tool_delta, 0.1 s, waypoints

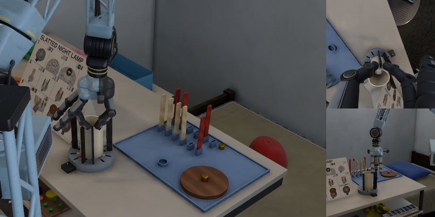R -181 865 1365, -9 100 -2, -97 -9 -21, 10, tips 0 -18 176, 30 113 166, 0 15 178, -30 115 165. Base. Camera 1053, 3 51 86, 100 -5 0

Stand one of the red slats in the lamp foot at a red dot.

R500495472498500499500t500500500i500506495m500500500r500509493 B501500500
